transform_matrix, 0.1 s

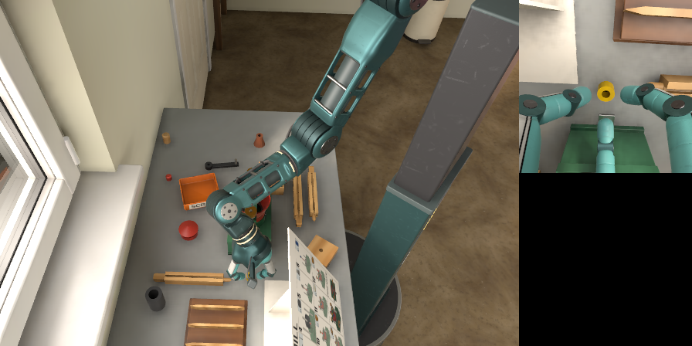R 114 374 49, 0 0 -100, 98 18 0, 36, tips 0 -26 152, 23 13 153, -23 13 152. Base. Camera -189 758 1042, 38 -50 -78, -78 -63 3
matrix: -0.183 0.983 0.003 0.114 0.983 0.183 0.002 0.374 0.002 0.003 -1.000 0.049; gripper: 0.036; thumb: 0.000 -0.026 0.152; index: 0.023 0.013 0.153; middle: -0.023 0.013 0.152
base: 0.000 0.000 0.000

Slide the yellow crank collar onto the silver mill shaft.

matrix: -0.343 0.939 0.002 0.114 0.939 0.343 0.003 0.374 0.002 0.003 -1.000 0.044; thumb: 0.000 -0.027 0.152; index: 0.023 0.014 0.153; middle: -0.022 0.013 0.152
base: 0.000 0.000 -0.001
